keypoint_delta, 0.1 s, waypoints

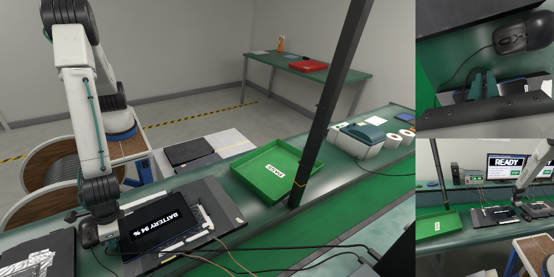R -293 618 352, -11 99 -7, -46 1 89, 11. Camera 1394, 0 56 83, 100 0 0

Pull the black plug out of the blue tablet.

R492500494491500512501500493
